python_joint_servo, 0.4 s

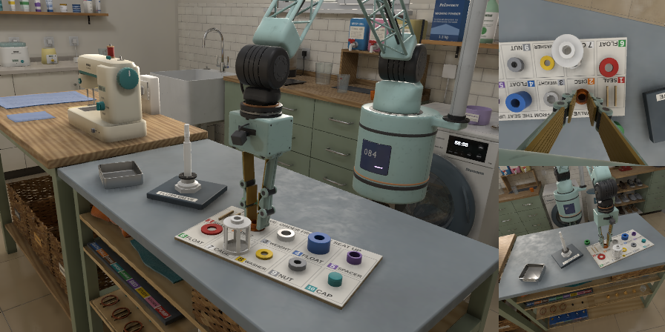R joints -12 53 83 0 44 9, 916 188 39, 0 0 -100, 5 -100 0, 28. Torso joints 147. Camera 1529 843 477, -63 -70 -33, -75 66 3
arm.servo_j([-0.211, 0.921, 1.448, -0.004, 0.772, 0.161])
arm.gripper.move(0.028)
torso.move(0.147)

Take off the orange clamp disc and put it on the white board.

arm.servo_j([-0.211, 0.922, 1.449, -0.006, 0.770, 0.162])
arm.gripper.move(0.040)
